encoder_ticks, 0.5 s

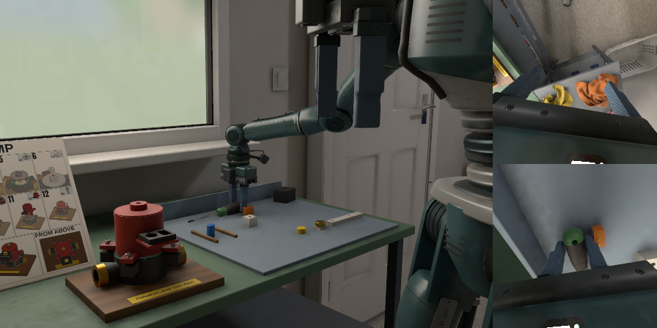R joints 14 48 7 47 44 -78 -69, 351 -641 31, 1 0 -100, -56 83 -1, 36. L joints 102 72 -90 127 100 -97 56, 345 282 365, 0 0 -100, 0 100 0, 110. Torso joints 493. Base. Camera 492 732 393, -12 -98 -17, -99 12 0
2211,2590,2132,2582,2546,1160,1261,36,3213,2867,1024,3496,3189,944,2685,110,493,0,0,2048

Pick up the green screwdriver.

2206,2593,2135,2593,2549,1153,1265,27,3213,2867,1024,3496,3189,944,2685,110,493,0,0,2048
